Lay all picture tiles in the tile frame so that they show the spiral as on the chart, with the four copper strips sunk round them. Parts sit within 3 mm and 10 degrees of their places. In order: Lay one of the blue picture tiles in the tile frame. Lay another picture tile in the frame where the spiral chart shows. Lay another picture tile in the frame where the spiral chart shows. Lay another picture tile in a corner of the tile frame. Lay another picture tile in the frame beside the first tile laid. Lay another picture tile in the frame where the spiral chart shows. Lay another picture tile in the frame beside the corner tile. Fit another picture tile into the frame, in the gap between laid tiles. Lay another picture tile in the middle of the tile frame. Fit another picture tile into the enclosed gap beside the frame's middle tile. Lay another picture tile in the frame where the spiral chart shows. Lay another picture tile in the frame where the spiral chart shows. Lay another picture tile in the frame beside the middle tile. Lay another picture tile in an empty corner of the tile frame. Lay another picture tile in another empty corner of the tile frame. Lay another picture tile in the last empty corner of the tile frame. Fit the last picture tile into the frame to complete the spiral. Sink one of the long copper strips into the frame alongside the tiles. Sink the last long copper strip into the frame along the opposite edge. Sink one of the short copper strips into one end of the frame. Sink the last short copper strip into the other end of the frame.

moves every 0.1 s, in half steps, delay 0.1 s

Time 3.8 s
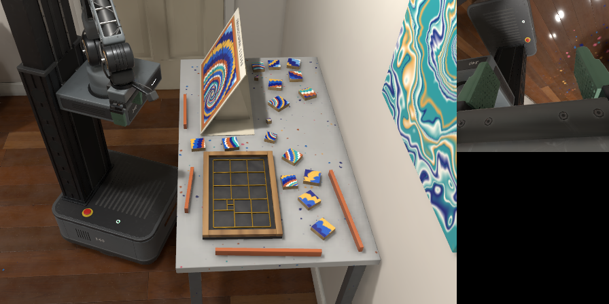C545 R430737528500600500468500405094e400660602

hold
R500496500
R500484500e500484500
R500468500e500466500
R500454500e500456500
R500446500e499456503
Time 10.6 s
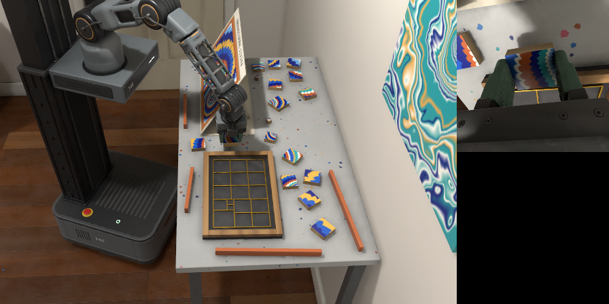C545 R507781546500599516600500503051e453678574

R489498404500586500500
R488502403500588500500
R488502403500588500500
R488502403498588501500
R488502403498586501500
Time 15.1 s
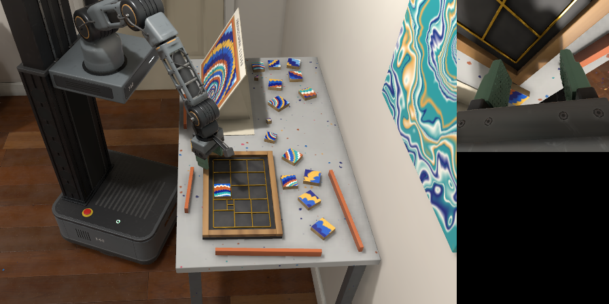C545 R490780524508600499434505425062e443673565

R463502594505572509500
R464504591503568510500
R468506582502562508500
R476508562503548505500
R484508538502530504500
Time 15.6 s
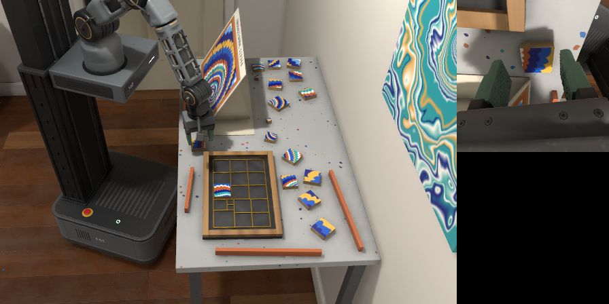C545 R481781547501600499403501477062e442662576

R493506517501514502500
hold
hold
R500500500500500500500
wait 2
R502518499
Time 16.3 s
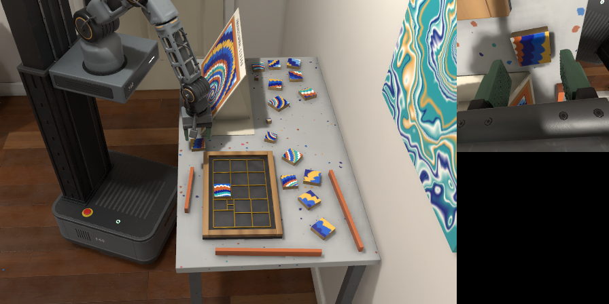C545 R480782550500600500401500487062e443661578

R501536497
R499544498
R500538500
R500524500
R500514500
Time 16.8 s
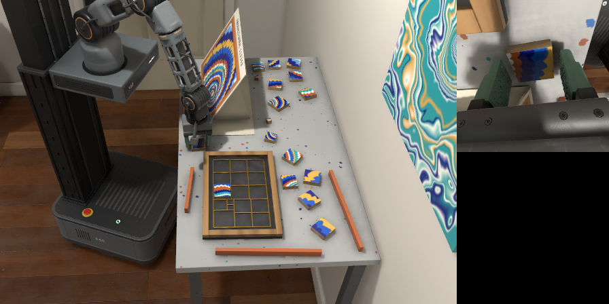C545 R480790550500600500401500486062e446667575

hold
hold
hold
R500500500500500500480
hold
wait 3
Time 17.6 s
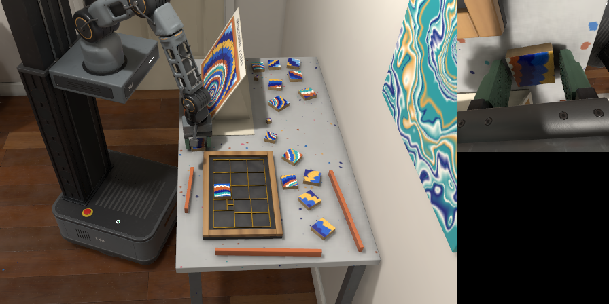C545 R480791550500600500401500486061e447668574

hold
hold
hold
R500500500500500500493
R500500500500500500504
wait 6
R500482500
R500464500
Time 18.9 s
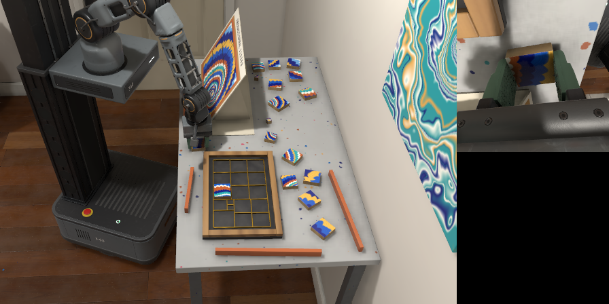C545 R480791550500600500401500486047e447668574

R500452500
R500452500
R502464499
R500482500
hold
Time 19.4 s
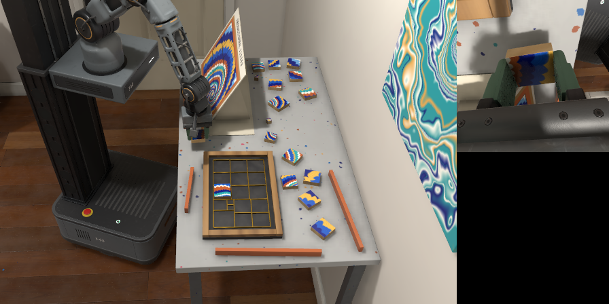C545 R480781550500600500401500486047e443661578

hold
hold
B501500497
B505500487
B510500473
B516499459
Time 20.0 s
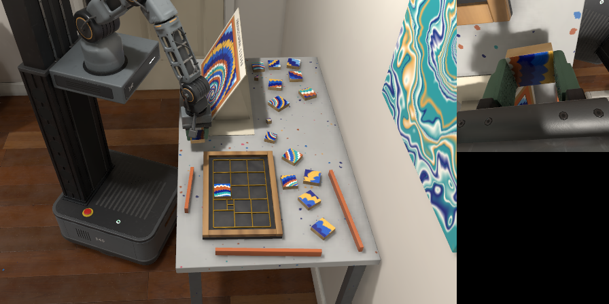C545 R479780548500600499401500489047e443661577

R501500497 B521499446
B525499437
R499500498 B527498430
B529498425
R499500498 B530498423
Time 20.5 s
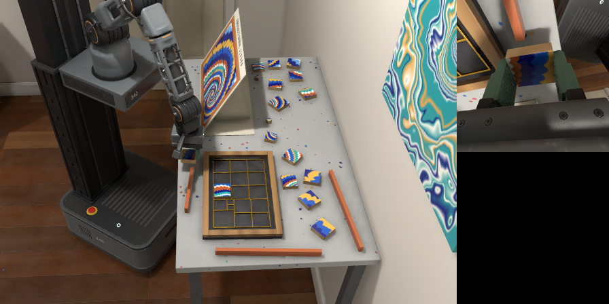C545 R472780522500600500401500511047e443661561

B530498425
B529498427
B526498434
B523499443
B518499455
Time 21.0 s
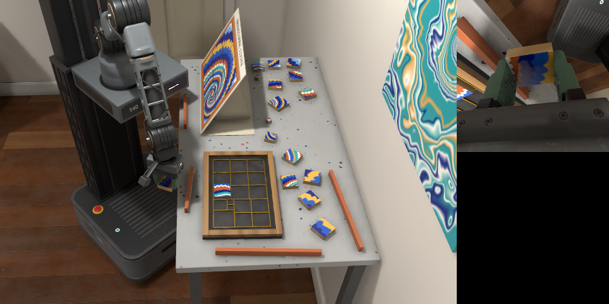C545 R457780495500600500407500536047e439661539

B513499468
R501498503 B508499480
B503500495
R502500501 B502500508
R502500501 B504500519
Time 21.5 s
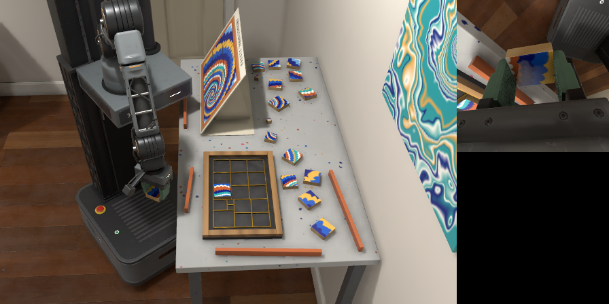C545 R451780487500600500410500544047e435661531

B507500530
B510500540
B512500549
R502500501 B514500558
B516501565
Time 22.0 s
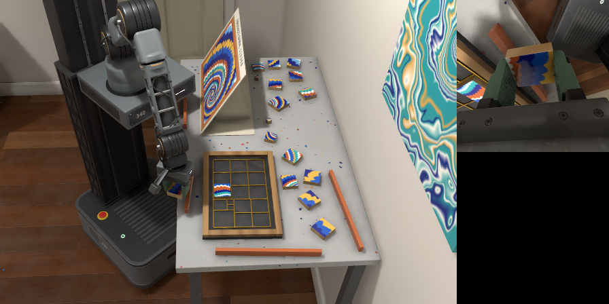C545 R469780491500600500405500531047e446661532

B518501572
R502500501 B520501577
B521501581
B521501584
B521502585
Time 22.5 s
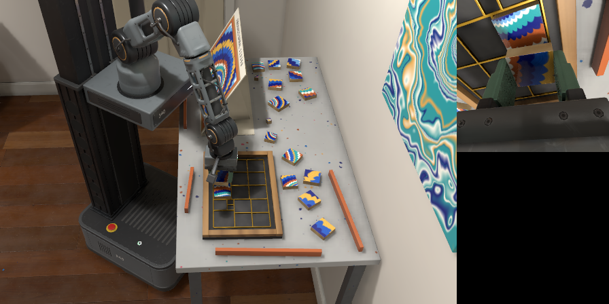C545 R503780504500600500400500505047e469661537

B521502584
B520502582
B519501577
B518501573
B517501566
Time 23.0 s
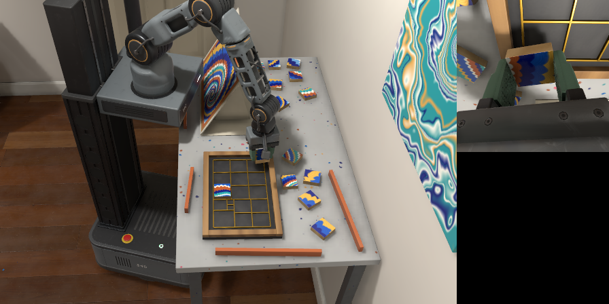C545 R534780529500600500403500476047e492661551

B515501559
B513501549
B510501540
R500500498 B508500529
B505500518
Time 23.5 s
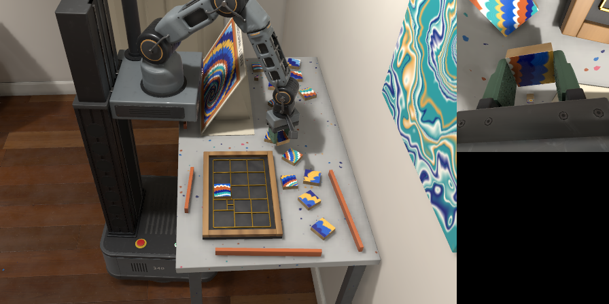C545 R550780549500600500409500458047e505661564

B502500508
R500498498
hold
hold
hold
R497500492500490500500 B500500500
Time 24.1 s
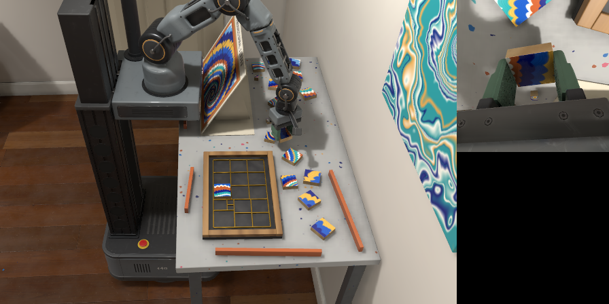C545 R552780551500600500410500456047e507661566

R493500481500478500500
R488500461500458500500
R483500446500442500500
R480500438500430500500
R479500434500426500500
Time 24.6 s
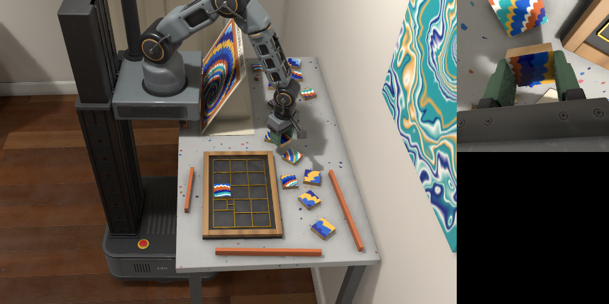C545 R550780544500600500426500432047e506661562

R479500432500424500500
R477500431500422500500
R477500433498422500500
R479500432498422500500
R479500432500422500500
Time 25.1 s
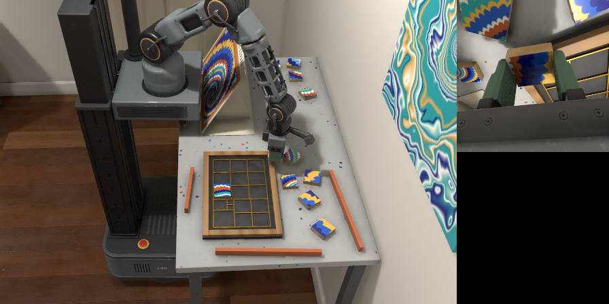C545 R544780526500600500487500401047e502662552

R477500431500422500500
R477500431500422500500
R477502431500422500500
R479502432500422498500
R479500430498420498500
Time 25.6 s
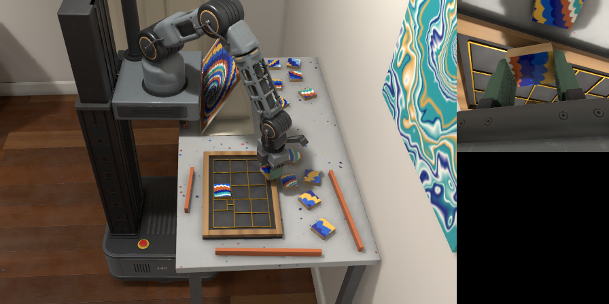C545 R538781508500600501555500417047e498666543

R477500431498418500500
R477502431500420500500
R477506433500424500500
R480508436500428500500
R484510454500446500500
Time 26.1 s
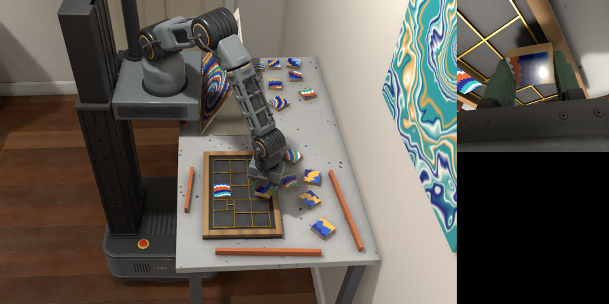C545 R532781489500600501597500474047e494671534

R491510471498466500500
R496506486498484500500
hold
hold
hold
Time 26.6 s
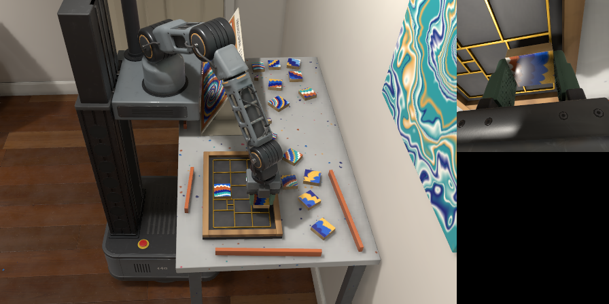C545 R530783482500600500600500502047e493675530

R498506500
R496514501
R498518500
R500518500
R500518500
R500516500
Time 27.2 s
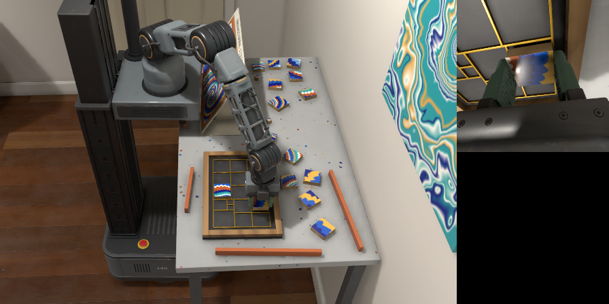C545 R530786482500600500600500502047e493677529

R500508500
hold
R500502500500498500500
hold
R500502500500500500500
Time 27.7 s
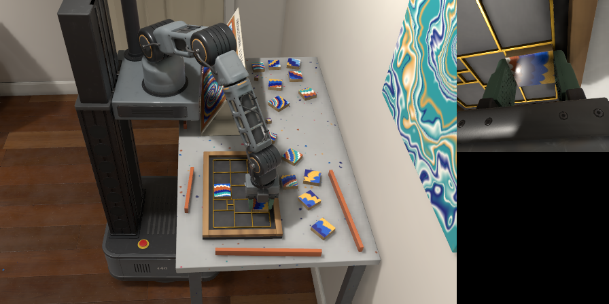C545 R529788482500600500600500503047e494678528

R500502500500500500510
R500502500500500500506
hold
hold
hold
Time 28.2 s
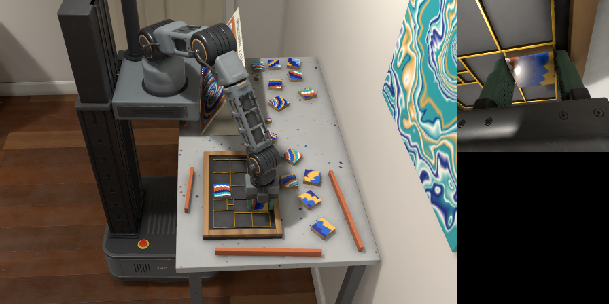C545 R529788482500600500600500503053e494678528

hold
R500484500
R502468502500500500512
R515456504500494500500
R531460505500488500500
R560474509500476500500
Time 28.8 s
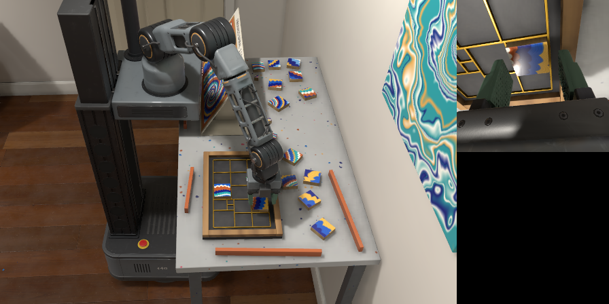C545 R531782482500600500600500506063e493675530

R585492513500464500500
R602500518500456500500
R606502519500456500500
R604504518500456500500
R594508515500460500500
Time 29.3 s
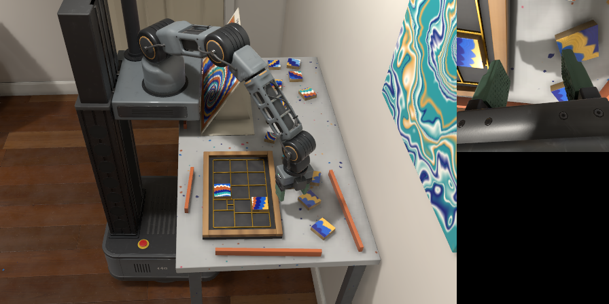C545 R555780487500600500592500539065e503682534

R571510513500470498500
R544508509500482498500
R521504503500492498500
hold
hold
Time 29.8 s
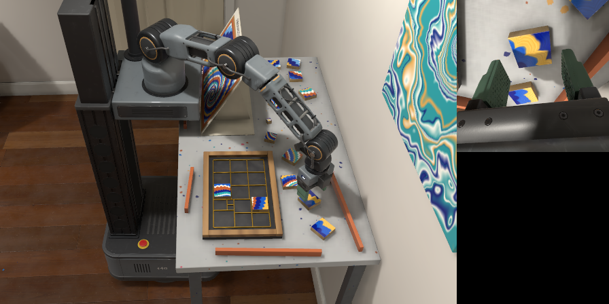C545 R569781489500600500582500557065e510694537

R500498500500500500500
R500500500
hold
R500504500
R498518500
R496534501
